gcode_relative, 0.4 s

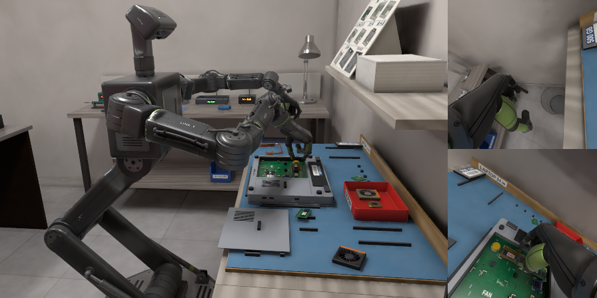R 523 49 72, -1 12 -99, 100 3 0, 10, tips 15 29 124, 16 64 125, 6 44 74, -10 40 66, -21 39 59. L 496 519 83, 0 0 -100, -76 -65 0, 27, tips 16 -17 107, 17 -76 108, 6 -43 74, -10 -40 66, -21 -39 59. Base. Camera 475 -1140 485, -17 94 -31, 99 16 -3

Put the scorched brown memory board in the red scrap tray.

T1 G91 G1 X-1.3 Y3.4 Z-4.9 A0.2 B0.0 C-0.1 S10.0
